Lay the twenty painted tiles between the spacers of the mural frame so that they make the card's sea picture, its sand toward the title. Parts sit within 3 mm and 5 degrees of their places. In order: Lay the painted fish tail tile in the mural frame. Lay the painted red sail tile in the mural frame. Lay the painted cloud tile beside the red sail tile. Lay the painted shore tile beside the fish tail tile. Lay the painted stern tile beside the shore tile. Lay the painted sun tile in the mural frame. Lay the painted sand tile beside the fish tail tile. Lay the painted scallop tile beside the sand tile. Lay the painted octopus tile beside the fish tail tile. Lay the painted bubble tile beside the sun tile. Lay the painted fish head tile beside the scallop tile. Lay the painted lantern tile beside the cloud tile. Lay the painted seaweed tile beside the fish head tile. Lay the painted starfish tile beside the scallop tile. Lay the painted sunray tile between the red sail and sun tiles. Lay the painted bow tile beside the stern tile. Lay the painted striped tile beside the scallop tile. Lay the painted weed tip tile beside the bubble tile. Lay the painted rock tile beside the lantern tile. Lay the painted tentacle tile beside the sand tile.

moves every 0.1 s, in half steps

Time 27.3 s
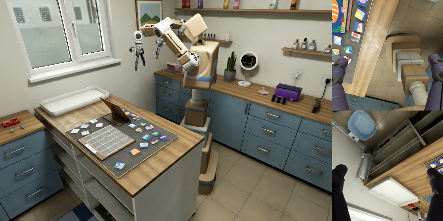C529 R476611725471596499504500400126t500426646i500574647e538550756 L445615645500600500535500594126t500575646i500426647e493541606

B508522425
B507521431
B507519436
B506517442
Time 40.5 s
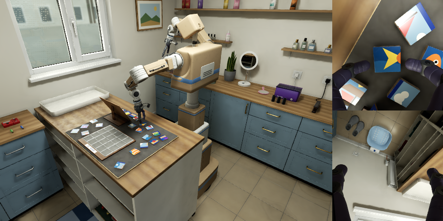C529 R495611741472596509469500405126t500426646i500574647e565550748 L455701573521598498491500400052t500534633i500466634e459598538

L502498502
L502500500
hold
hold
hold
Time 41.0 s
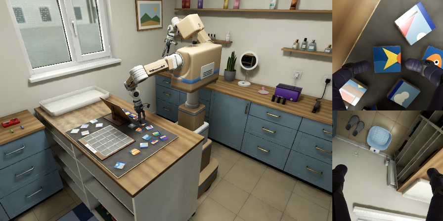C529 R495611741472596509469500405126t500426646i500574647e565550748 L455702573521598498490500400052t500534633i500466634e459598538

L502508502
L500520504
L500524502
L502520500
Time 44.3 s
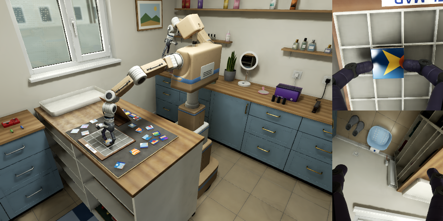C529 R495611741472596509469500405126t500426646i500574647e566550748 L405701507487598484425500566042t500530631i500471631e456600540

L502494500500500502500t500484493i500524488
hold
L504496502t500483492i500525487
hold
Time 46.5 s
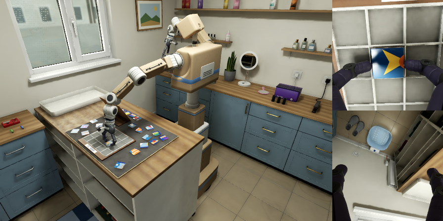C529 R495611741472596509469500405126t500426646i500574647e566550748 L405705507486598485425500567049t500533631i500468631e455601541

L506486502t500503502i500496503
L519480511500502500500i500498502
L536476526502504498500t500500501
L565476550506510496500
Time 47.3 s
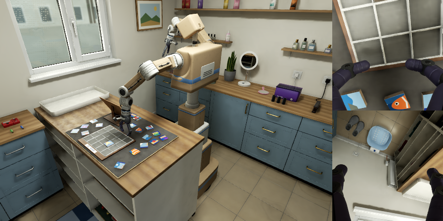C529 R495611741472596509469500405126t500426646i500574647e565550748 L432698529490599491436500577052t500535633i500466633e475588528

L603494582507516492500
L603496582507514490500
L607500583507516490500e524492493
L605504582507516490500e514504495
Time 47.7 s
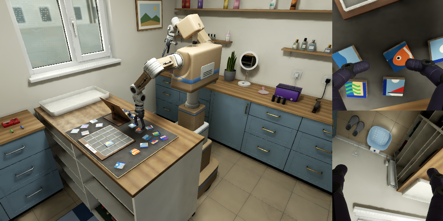C529 R495611741472596509469500405126t500426646i500574647e565550748 L454698547495600496445500584052t500535633i500466633e482585526

L603510580507514490500
L576514559505510492500
L548514537504508496500
L523508517
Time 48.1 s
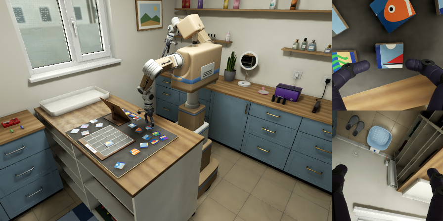C529 R495611741472596509469500405126t500426646i500574647e565550747 L468701558499600499452500587052t500535633i500466633e481587526

hold
hold
hold
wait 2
L502500498
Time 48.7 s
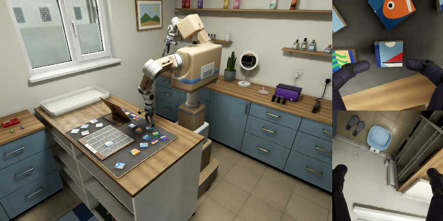C529 R495611741472596509469500405126t500426646i500574647e565550747 L468701559500600500451500587052t500535633i500466633e480587526

hold
L502498500
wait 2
L502510502
L500524504
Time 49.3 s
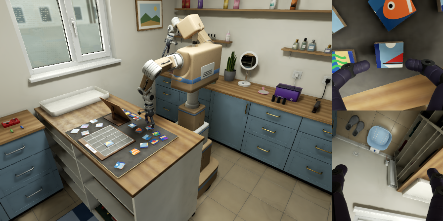C529 R495611741472596509469500405126t500426646i500574647e565550747 L468702558500600500451500587052t500535633i500466633e479588526

L500526506
L502520502
L504514500
L504508500t500494497i500505497
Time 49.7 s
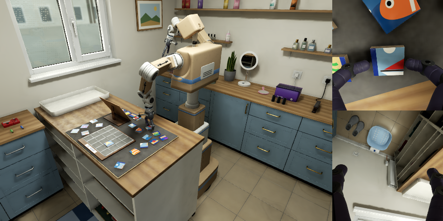C529 R495611741472596509469500405126t500426646i500574647e565550747 L468708559500600500452500587052t500535633i500466633e475591528

hold
Lt500496498i500505498
Lt500500501i500504499
Li500505499
L502494500t500498499i500505498
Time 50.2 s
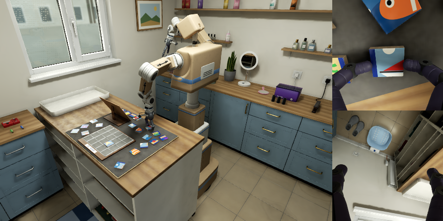C529 R495611741472596509469500405126t500426646i500574647e565550747 L468708559500600500451500587044t500531631i500470631e474591528

L502492500
L502484500t500495498i500506499
L502476500500496500500t500494498
L492470495500486500500i500508498
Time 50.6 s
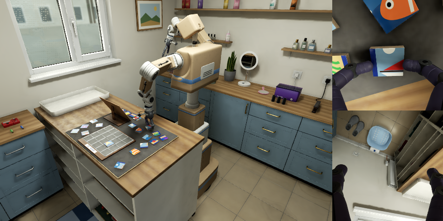C529 R495611741472596509469500405126t500426646i500574647e565550747 L468705559500600500451500587043t500530630i500471631e476589527

L475468490500472500500t500494498i500509497
L449472479500448500500i500511496
L426476471500424500500t500493498i500512496
L414480465500412500500e490508503
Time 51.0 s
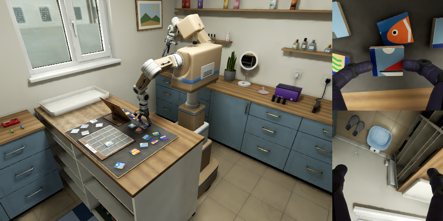C529 R495611741472596509469500405126t500426646i500574647e565550747 L457700555500600500422500563043t500530631i500471631e478587527

L412484465500410500500t500492497i500513495e480516507
L414488467500410500500e473516510
L416494465498410500500t500490496i500515494e465522514
L416496465498412500500
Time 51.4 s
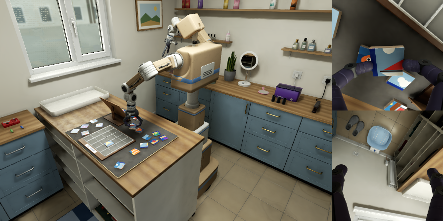C529 R495611741472596509469500405126t500426646i500574647e565550748 L438698547501600500400501500042t500530631i500471631e473590529

L416498467498412502500t500489495i500516493
L414502467498410502500i500517493
L418506467498414500500t500488495i500518493
L438510474498436502500i500519492
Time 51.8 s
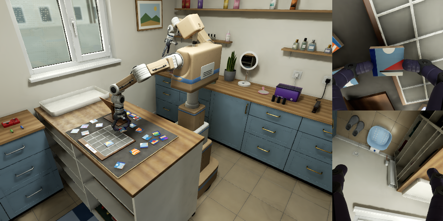C529 R495611741472596509469500405126t500426646i500574647e565550748 L419699540501600501421501439042t500530631i500471631e462595535

L461512482498460502500
L485506491498482502500t500487494i500521491
hold
Lt500485493i500522490
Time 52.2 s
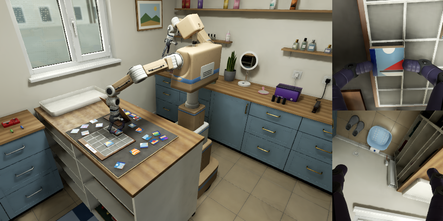C529 R495611741472596509469500405126t500426646i500574647e566550748 L413701538500600500434500425042t500530631i500471631e458597539

hold
Li500524489
hold
Lt500483492i500525488
L504496502
Lt500482491i500526486
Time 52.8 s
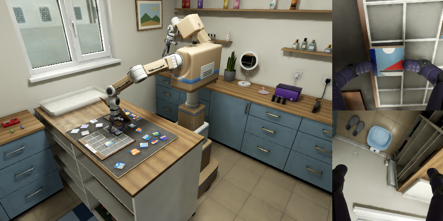C529 R495611741472596509469500405126t500426646i500574647e566550748 L413701538500600500433500426042t500530631i500471631e458597539

hold
Li500528486
Lt500481490i500529485
L504498500
L502504500t500480490i500530484
L502510500
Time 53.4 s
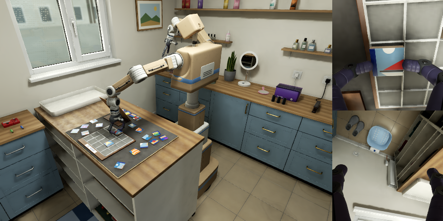C529 R495611741472596509469500405126t500426646i500574647e566550748 L413702538500600500433500426042t500530631i500471631e457598539

L502512500
L502510500
L504506500
Lt500489496i500516494
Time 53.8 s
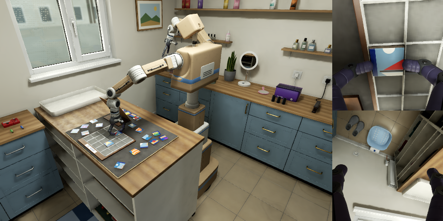C529 R495611741472596509469500405126t500426646i500574647e566550748 L413705537500600500433500426042t500530631i500471631e456599540

Lt500499500i500501500
Lt500502500i500498500
Lt500505500i500495501
hold
Lt500502500i500498500
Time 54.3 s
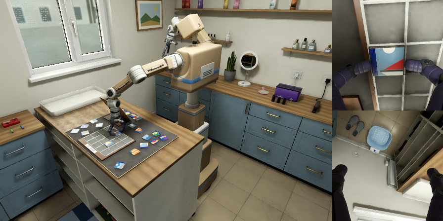C529 R495611741472596509469500405126t500426646i500574647e566550748 L414705537500600500433500426050t500534631i500467632e456599540

L502494500
L502490500
L512484505t500501502i500499502
L527478514502498500500t500501501
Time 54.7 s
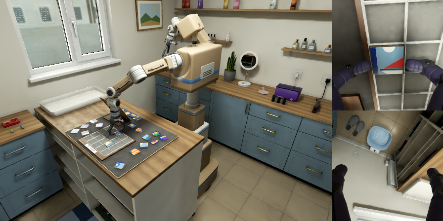C529 R495611741472596509469500405126t500426646i500574647e565550748 L414704538500600500433500426051t500534632i500467632e457598539

L552474535t500501501
L578476563500498500500e546488465
L586482591
L571490608500498500500
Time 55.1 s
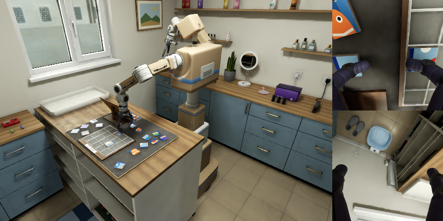C529 R495611741472596509469500405126t500426646i500574647e566550748 L428699550499600500434499425052t500535633i500466634e466595532

L550498601
L527510574502498498500
L513512541
L507504518
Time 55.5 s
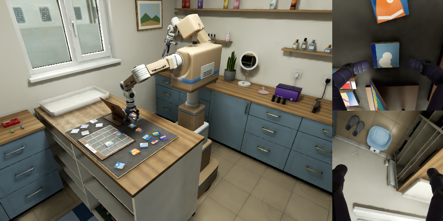C529 R495611741472596509469500405126t500426646i500574647e565550748 L434701567500600500435500424052t500535633i500466634e462596535

hold
hold
hold
hold
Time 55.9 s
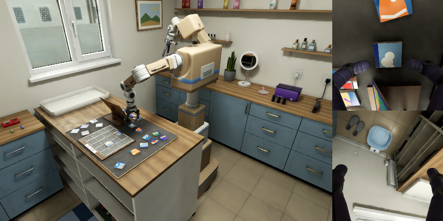C529 R495611741472596509469500405126t500426646i500574647e565550748 L435701567500600500435500424052t500535633i500466634e462596535

hold
hold
L502496500
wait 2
L502512500
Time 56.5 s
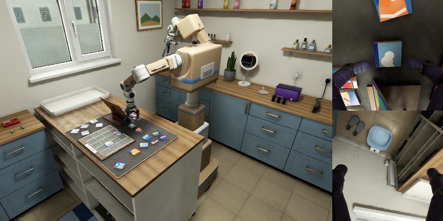C529 R495611741472596509469500405126t500426646i500574647e565550748 L434701567500600500435500424052t500535633i500466634e462596535

L502526498
L502526498
L502520500
L504512502
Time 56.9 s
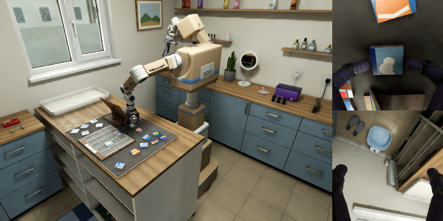C529 R495611741472596509469500405126t500426646i500574647e565550748 L434707567500600500435500424052t500535633i500466634e459597538

L504508500
hold
hold
hold
Lt500494497i500505497
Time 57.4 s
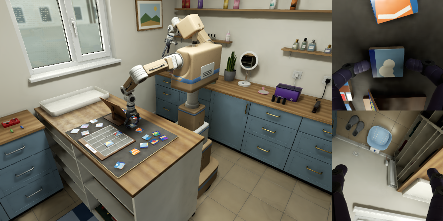C529 R495611741472596509469500405126t500426646i500574647e565550748 L435708567500600500435500424052t500535633i500466634e459598538

hold
hold
Lt500500501i500504499
L502496500t500500501
L502492500t500499500i500504499
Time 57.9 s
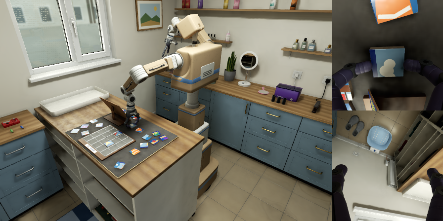C529 R495611741472596509469500405126t500426646i500574647e565550748 L435708567500600500435500424045t500531631i500470631e459598538

L502486500t500497498i500505498
L502478500t500496498
L500472494t500494498i500507497
L497470482t500494498i500509497
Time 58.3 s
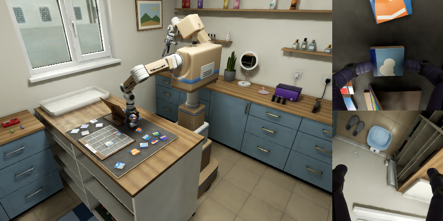C529 R495611741472596509469500405126t500426646i500574647e565550748 L434704566500600500435500424043t500530630i500471631e461597536

L491470456t500493498
L483472427500502500500i500511496
L476478409i500512496e529494478
L474482401t500492497i500513495
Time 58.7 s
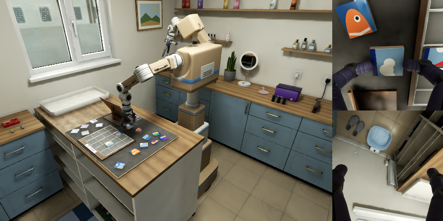C529 R495611741472596509469500405126t500426646i500574647e565550748 L430699549500600501435501424043t500530631i500471631e467594532

L476488401498502500500
L476498405t500491496i500514494
L479508417
L487512445t500490496i500516493
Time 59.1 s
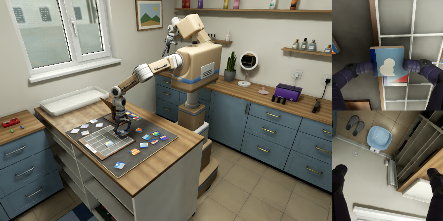C529 R495611741472596509469500405126t500426646i500574647e565550748 L424700531501600500434501425043t500530631i500471631e467594532

L494510468
Lt500489496i500518493
hold
L504496500t500487495i500519492
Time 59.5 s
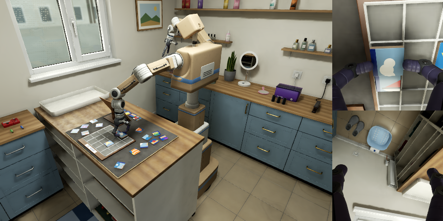C529 R495611741472596509469500405126t500426646i500574647e566550748 L424701528500600500434500425042t500530631i500471631e466594533

Li500520491
L502500500
L504506502t500486494i500521490
L504510502
L504510502t500485493i500523489
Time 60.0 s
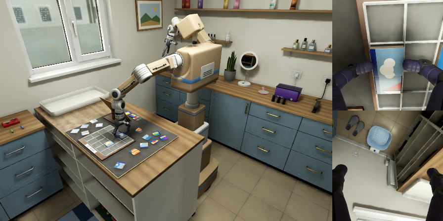C529 R495611741472596509469500405126t500426646i500574647e565550748 L424703528500600500434500425042t500530631i500471631e465595533

L504508500
L504504500t500484493i500524488
L502500500t500491497i500513495
Lt500500499i500501500
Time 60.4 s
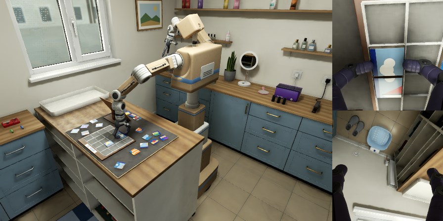C529 R495611741472596509469500405126t500426646i500574647e565550748 L424705528500600500434500425042t500530631i500471631e464596534

Lt500502500i500498500
Lt500505500i500496501
hold
Lt500502500i500498500
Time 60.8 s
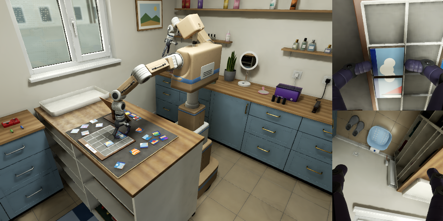C529 R495611741472596509469500405126t500426646i500574647e565550748 L424705528500600500434500425049t500534631i500468632e464596534

L504494502
L504490502t500499500
L510484499t500501502i500498502
L524478500500500498500t500501502
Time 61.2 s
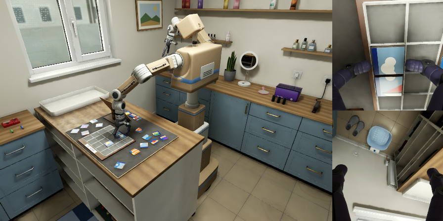C529 R495611741472596509469500405126t500426646i500574647e565550748 L424703528500600500434500425050t500534631i500467632e465595533

L550476501496498494500
L580476501494496492500e548482473
L602480502491494489500e554484473
L608484503491494489500
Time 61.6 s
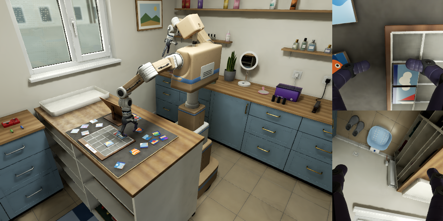C529 R495611741472596509469500405126t500426646i500574647e565550748 L440699528506600495436500423053t500535633i500466634e475591528

L606492501491494489500
L606502501491492487500
L592508502493494488500
L562512502496496492500
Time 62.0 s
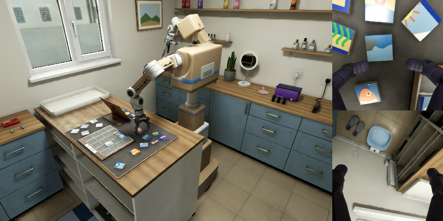C529 R495611741472596509469500405126t500426646i500574647e565550748 L462700529514598489440500420053t500535633i500466634e483587525

L536510500498498494500
hold
hold
L502498502
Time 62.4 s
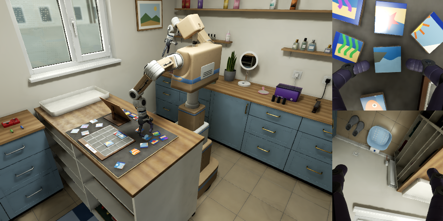C529 R495611741472596509469500405126t500426646i500574647e565550748 L466701529517598488441500420053t500535633i500466634e483588525

hold
L502504500e496510500
L500518502e492520501
L500524502e486518503
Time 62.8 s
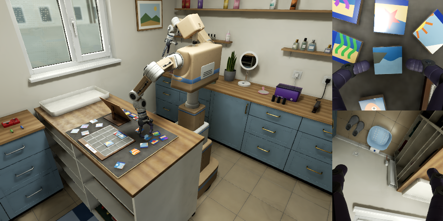C529 R495611741472596509469500405126t500426646i500574647e565550748 L466704529517598488441500420053t500535633i500466634e483590525

L502522502
L504518500
L504512500
L502504500t500494497i500505497
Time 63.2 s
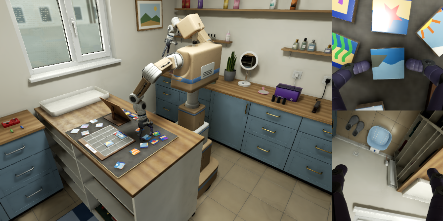C529 R495611741472596509469500405126t500426646i500574647e565550748 L466708529517598488440500420053t500535633i500466633e480592526

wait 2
Lt500500501i500503499
Lt500500501i500504499
Lt500498499i500505498
Lt500497498i500505498
L502494500
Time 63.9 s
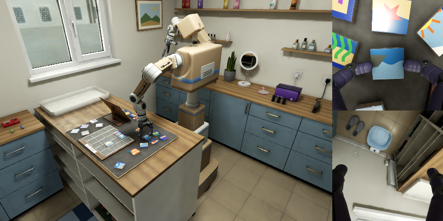C529 R495611741472596509469500405126t500426646i500574647e565550748 L466708529517598488441500420043t500530630i500471630e480592526

L502488500t500495498i500506499
L504478502
L496472500500506500500i500508498
L482468495500518500500t500494498i500509497
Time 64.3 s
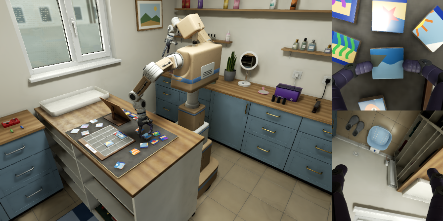C529 R495611741472596509469500405126t500426646i500574647e565550748 L465704529516598487438500422043t500530630i500471631e481590525

L457470489500542500500
L427474485500570500500t500493498i500511497
L407478482500588502500e467498514
L404482478498594502500t500492497i500513495e473504512
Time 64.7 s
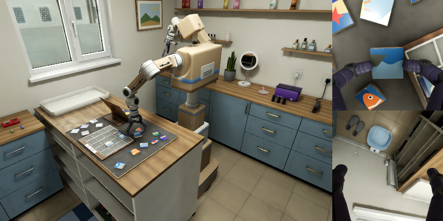C529 R495611741472596509469500405126t500426646i500574647e565550748 L448699525507598482406500465043t500530630i500470631e477588527

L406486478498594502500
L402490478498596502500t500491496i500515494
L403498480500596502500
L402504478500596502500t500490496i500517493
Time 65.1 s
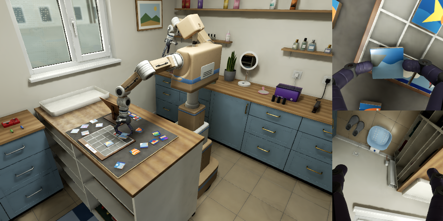C529 R495611741472596509469500405126t500426646i500574647e565550748 L426698520493598481406500534043t500530630i500470631e470589531

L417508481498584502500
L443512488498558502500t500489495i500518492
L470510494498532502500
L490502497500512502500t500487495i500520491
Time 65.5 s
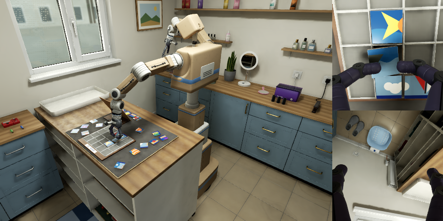C529 R495611741472596509469500405126t500426646i500574647e566550748 L414701518487598484425500566018t500520626i500485625e463592534

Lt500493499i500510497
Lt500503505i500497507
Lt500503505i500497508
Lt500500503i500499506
